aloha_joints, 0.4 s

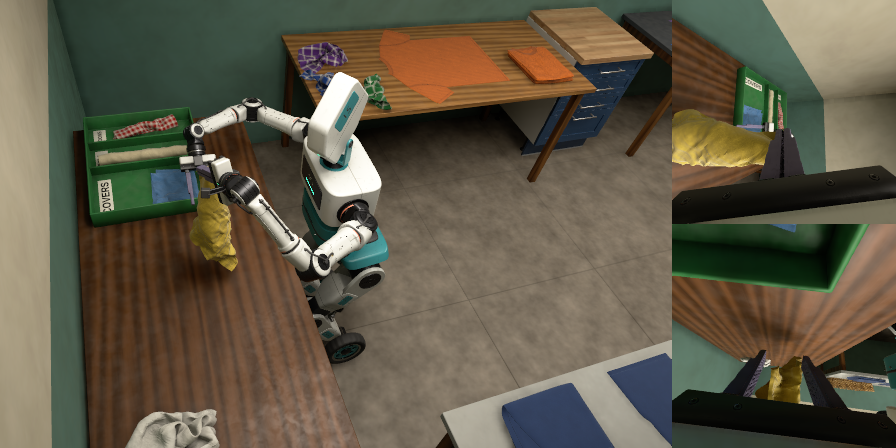R joints 79 56 -72 91 130 -66 -60, 510 -128 149, 5 82 -56, -100 7 0, 65. L joints 110 37 -59 74 121 -75 -109, 531 64 481, 30 -85 -44, 15 -41 90, 2. Torso joints 260. Base. Camera 690 1252 1606, -32 -59 -74, -93 34 12
[1.912, 0.650, -1.030, 1.295, 2.113, -1.306, -1.903, 0.02, 1.373, 0.977, -1.260, 1.584, 2.269, -1.147, -1.041, 0.51, 0.260, 0.000, 0.000, 0.000]

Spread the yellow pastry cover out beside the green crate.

[1.911, 0.650, -1.029, 1.296, 2.113, -1.306, -1.904, 0.01, 1.366, 0.814, -1.261, 1.460, 2.245, -1.146, -1.065, 0.53, 0.260, 0.000, 0.000, 0.000]
